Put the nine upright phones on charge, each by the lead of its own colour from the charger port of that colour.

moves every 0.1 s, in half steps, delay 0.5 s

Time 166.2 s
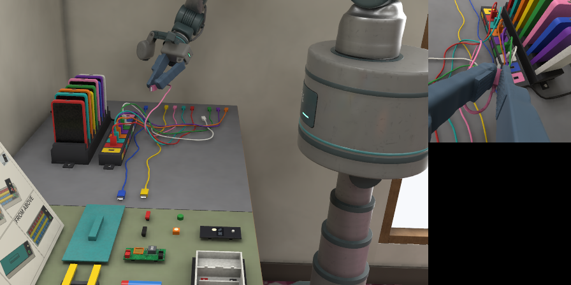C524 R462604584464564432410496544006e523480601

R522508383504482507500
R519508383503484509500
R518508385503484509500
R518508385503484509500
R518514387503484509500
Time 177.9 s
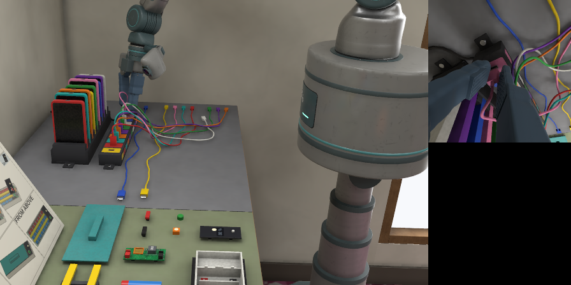C524 R444622582486596477572494431010e508484578

R502482496501506499500
R500478497503524500500
R501484499501542501500
R500490497503558503500
R497490497504566502500
R499490496504566502500
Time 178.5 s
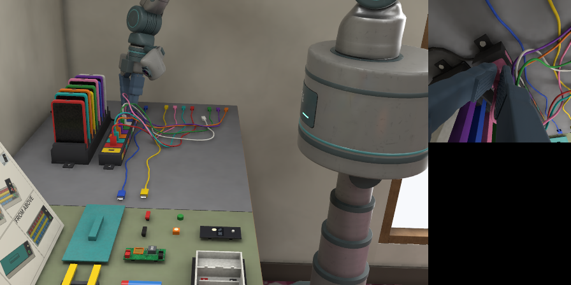C524 R444622582486596477571494430006e508484578

R499492496503558503500
R499492499503544503500
R500494500501532501500
R501496499500518500500
hold
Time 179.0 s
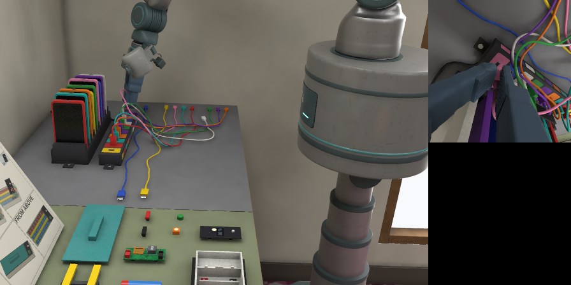C524 R443619581477597490528497404006e509478573

hold
hold
R504508499497504497500
R504518499495506494500
R504520499496506496500
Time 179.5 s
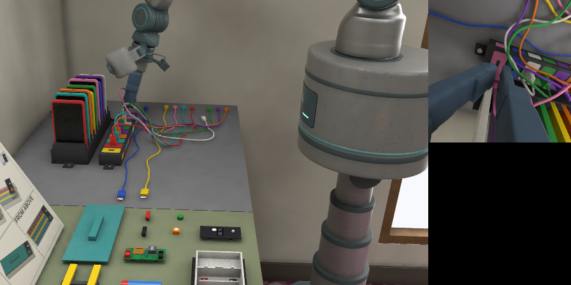C524 R443619581474597497503497400006e510476570

R501514499
R503510497
R503510497499500501500
hold
R503504500499500499500
hold
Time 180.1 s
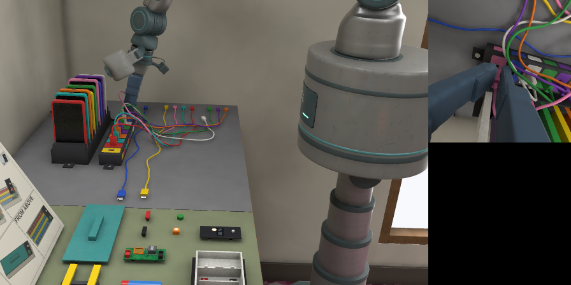C524 R443622581477597495500495400006e508479571

hold
R501512499
R501520499
R501528499
R501534499
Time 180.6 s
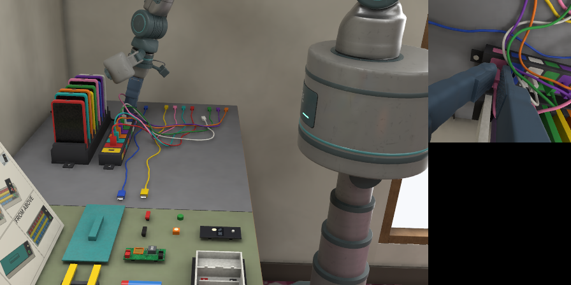C524 R443623581477597494500494400006e508480572

R501528499
R503522500
R504512499
R504502499
R504500499
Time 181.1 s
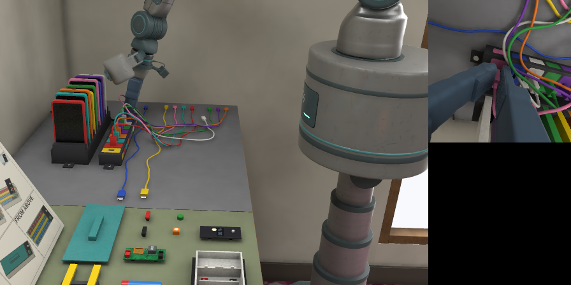C524 R443625581476597494500494400006e507482572

hold
hold
R504500499500500500515
hold
hold
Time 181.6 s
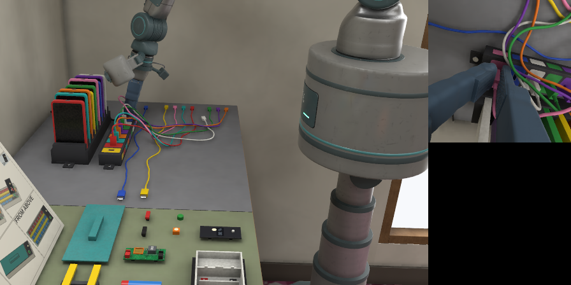C524 R443625581476597494500494400006e507482572

hold
R504490499
R506480497
R509462497
R516446499
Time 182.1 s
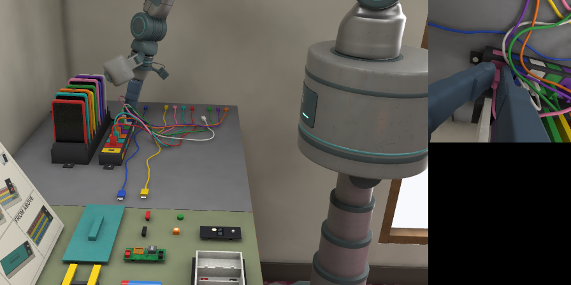C524 R443625581477597494500494400016e507482572

R531434498
R550430497
R567434484497504497500
R579444467493512493500
R587456446489520488500
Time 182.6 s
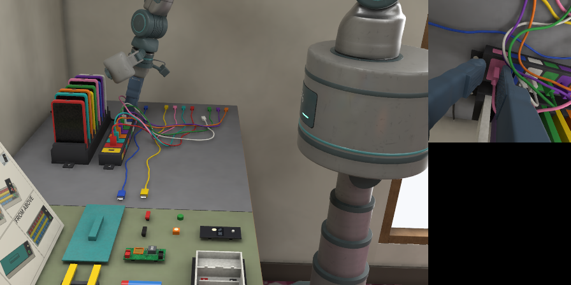C524 R444622581477597494500494400021e508479571

R590464432486526485500
R588472421484530482500
R578478411481534480500
R559490396477540475500
R535500385471550472500
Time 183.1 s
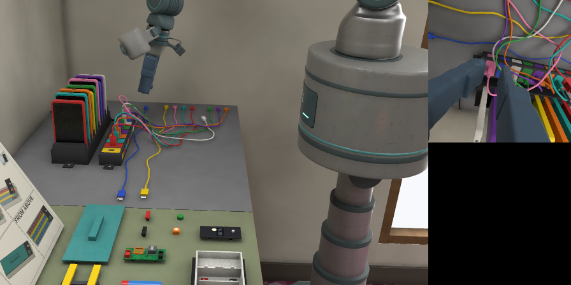C524 R457606579478597493496492400021e518462569

R515510379470556471500
R503514377468556469500
R499516375468554469500
R496516375467556471500
R493518375468556472500
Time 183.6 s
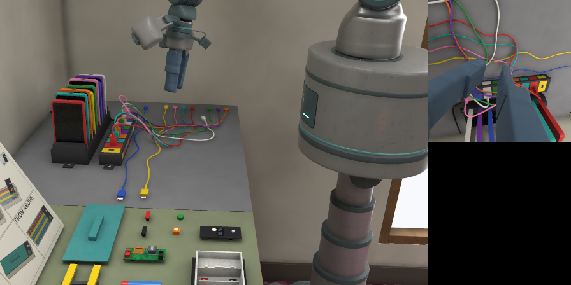C524 R478600556492598482462480410021e524452559

R490522378468556472500
R484526386473548474500
R479532399479536481500
R475538411483526488500
R473544418486522491500
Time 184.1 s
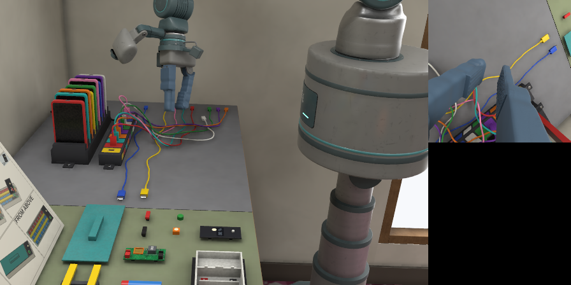C524 R478603525502591458419477446021e516460549

R469548423489520491500
R469548425490518493500
R472542435492514494500
R478534450493512496500
R486520467494508497500
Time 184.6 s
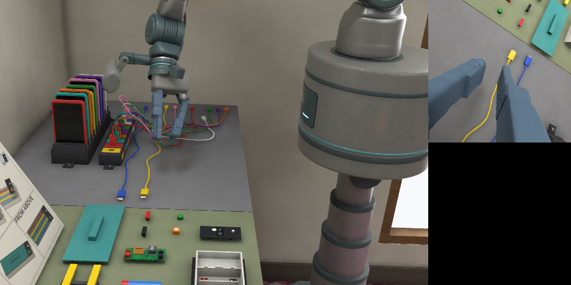C524 R474611501501582443403487479021e510470541

R493508484
hold
R501498501
hold
hold
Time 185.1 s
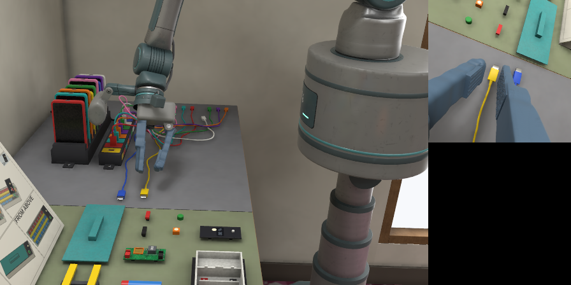C524 R467622483499577436400493494021e503485530

hold
R503498503
hold
R503498503
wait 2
R501512501500502500500
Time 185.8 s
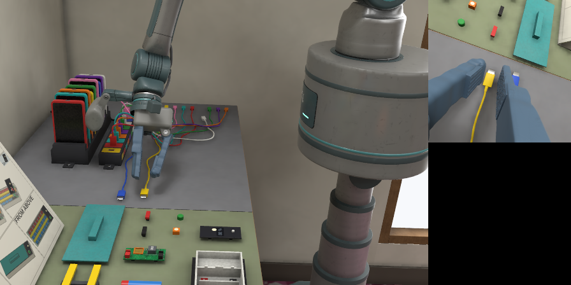C524 R466623482498576436400493495021e503486530

R503526503
R503528503
R501518501
R501512501
R503512500
R501512501
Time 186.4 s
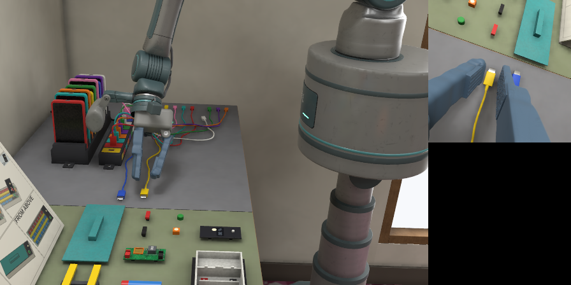C524 R466625482498577436400494495021e503487530

R503512500
hold
hold
R518498502500490500500
R535498503500478500500
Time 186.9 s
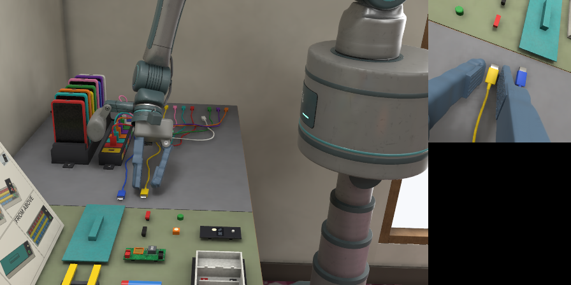C524 R466630482498576436400493496021e501492530

R556498505500464500500
R566498509500456500500
R566496512500454500500
R553496513500462500500
R532496508500476500500
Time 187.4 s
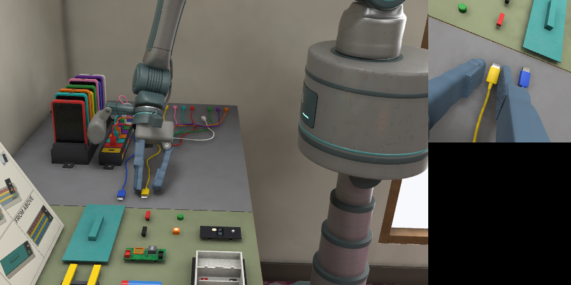C524 R468631482501576435401493491021e501493530

hold
R501488499
R497476497
R499462499
R500458500
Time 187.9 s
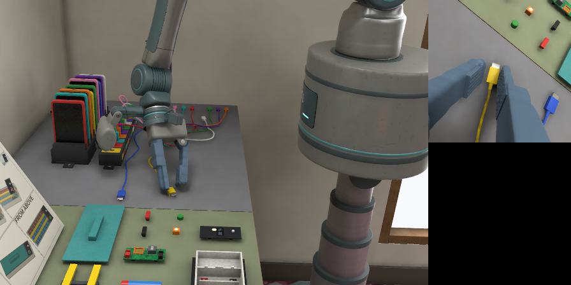C524 R482631485522577440410493458021e501493530

R500470500
R501486501
hold
R501498501
R500496500
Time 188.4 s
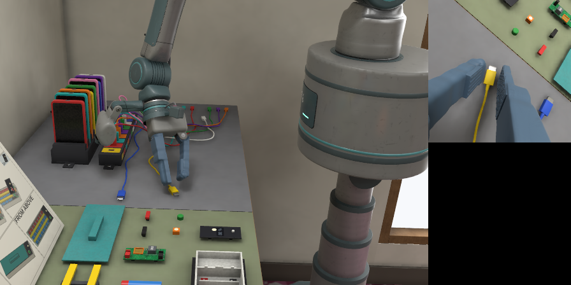C524 R482625484523577440410493456021e503488530

R487480498497508500500
R466466493496516498500
R435468489493532498500
R410482483490544498500
R403498481490544498500
R413510483492536500500
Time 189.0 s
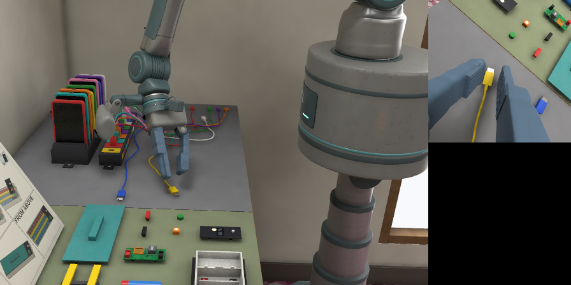C524 R482624484524577440410493456021e503486530

R434518488494524500500
R456522494497514500500
R479514498499506501500
R494504500
hold
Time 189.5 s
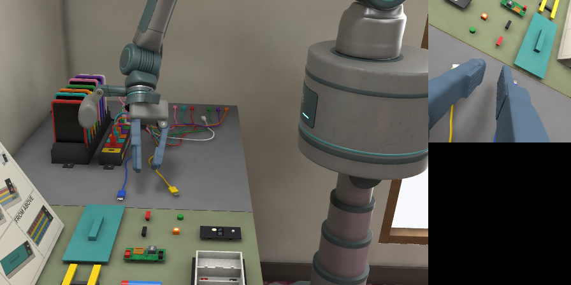C524 R465619481507572431402493483021e503487532

R503498500
R503500500500502500500
R501514501500504500500
R503526503501506501500
R503526503
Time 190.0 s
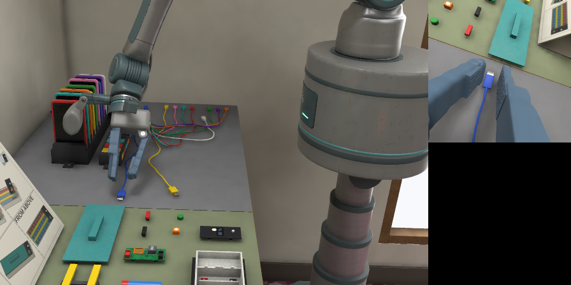C524 R454623479499570429400494495021e500494532

R504518502
R501512501
R501512501
R501512501
R503510500
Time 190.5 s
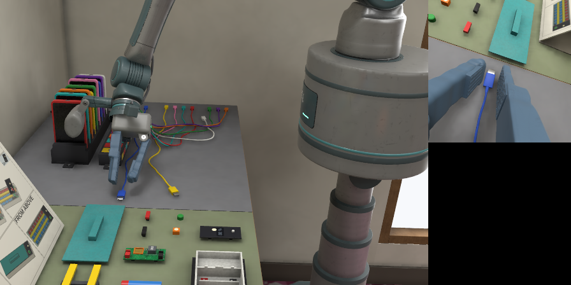C524 R454626479497571429400493497021e500496532

R503506500
hold
hold
R516500502500492500500
R530498502500482500500
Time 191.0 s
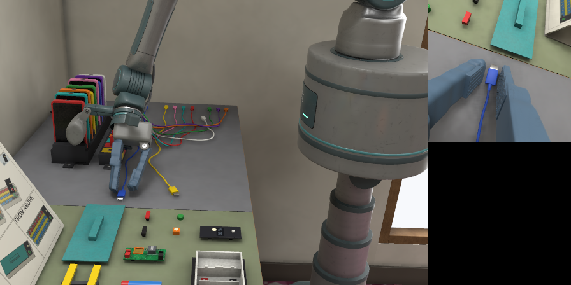C524 R454631479497571430400493498021e499500532

R547498503499472499500
R555498503499466499500
R552498506500464500500
R544498506500470500500
R527498505500482500500
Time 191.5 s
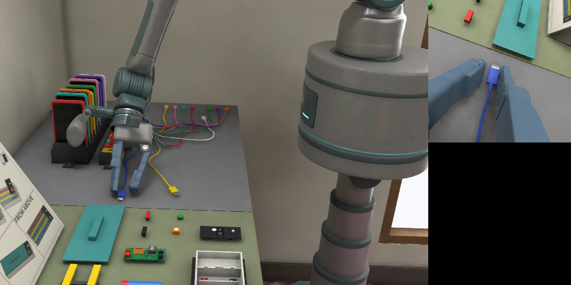C524 R455631479499571429400492494021e499500532

R513498502497492497500
R504496499486498494500
R500494497472498491500
R500492497462498489500
R500492497461498487500
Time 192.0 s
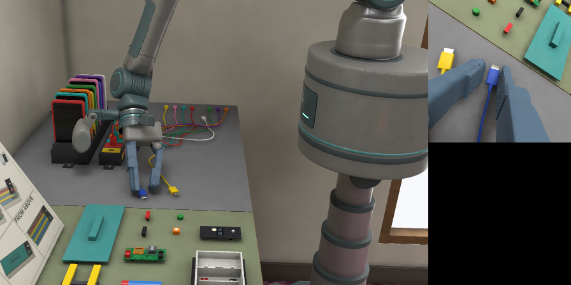C524 R467631480518571431406492468021e499501532

R500492497466498490500
R501492499475498493500
R501494499486500497500
hold
hold
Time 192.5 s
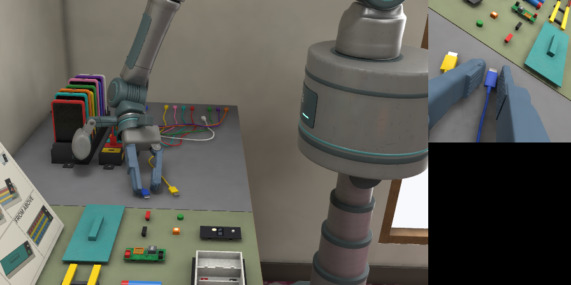C524 R467630480526552418406493466021e496513537

hold
R503494503500498500500
R505490506
hold
hold
R503502500
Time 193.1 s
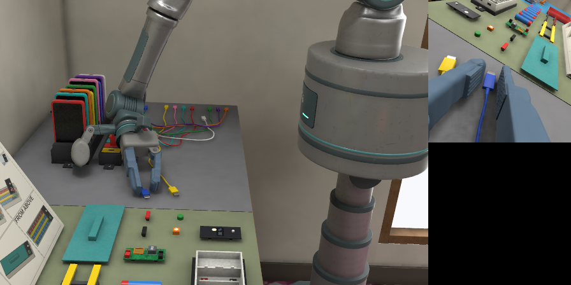C524 R467629479528541413406492466021e496520539

R503506500
R503508500
R501506501
R501504501
hold
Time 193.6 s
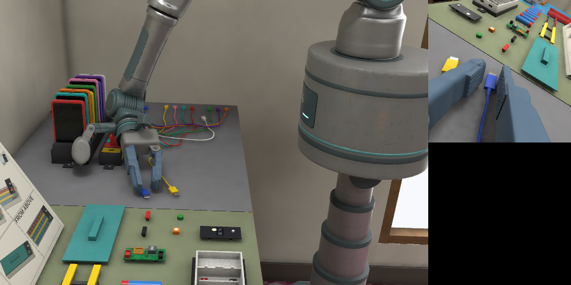C524 R467629480528541413406492466021e496520540

hold
R501502499500500500490
R501502499500500500490
R501502499501500501490
R500502500501500501492
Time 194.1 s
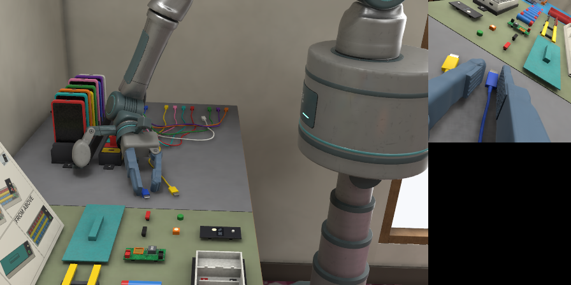C524 R468630480529541413406492466021e496521540

R500502500501500501493
R500502500500500500493
hold
hold
hold
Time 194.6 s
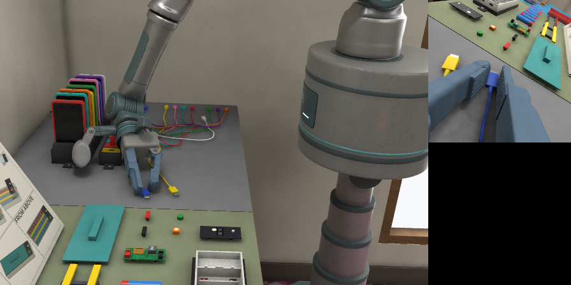C524 R468630480529540413406492465015e496522540

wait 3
R500476500
R501450501503500503500
R500436511511502503500
R502444523523504504500
R497460538544508509500
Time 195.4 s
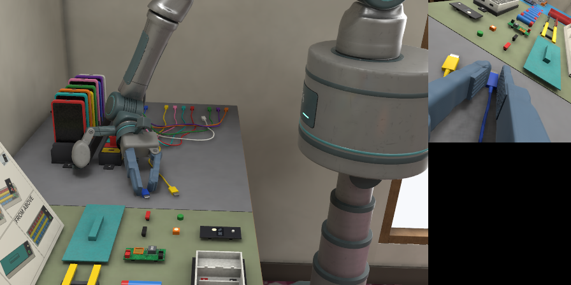C524 R468630480529540413407493465014e496522540

R496470548563510512500
R494474558576512514500
R492476562579512514500
R491476566577512515500
R486474567574514515500
